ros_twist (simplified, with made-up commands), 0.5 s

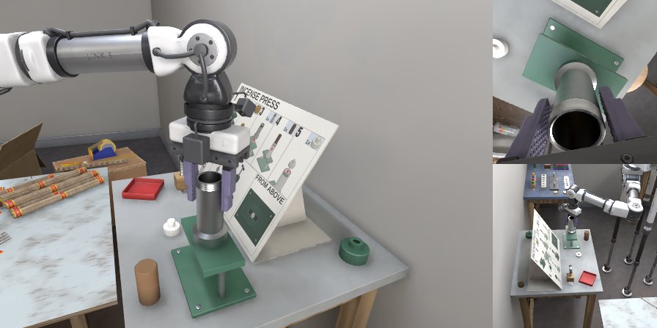R 688 15 942, 0 0 -100, 29 -96 0, 52. Base. Camera 412 -289 1192, 70 58 -42, 66 -75 5

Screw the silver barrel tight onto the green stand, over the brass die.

twist: {linear: {x: 0.000, y: 0.000, z: -0.001}, angular: {x: 0.00, y: 0.01, z: 2.10}}
gripper: {position: 0.052}
cmd_vel: {linear: {x: 0.000, y: 0.000}, angular: {z: 0.000}}
